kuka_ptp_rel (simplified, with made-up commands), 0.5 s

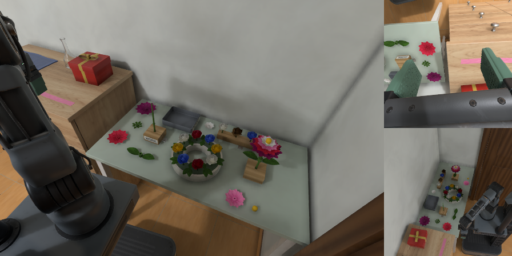R joints -53 1 107 0 73 53, 286 296 355, 0 0 -100, 0 100 0, 94. Torso joints 511. Camera -111 -340 720, 71 16 -69, 26 -96 5

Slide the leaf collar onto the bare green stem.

PTP_REL {A1 2.23, A2 -1.42, A3 0.67, A4 -1.10, A5 1.75, A6 -2.43}
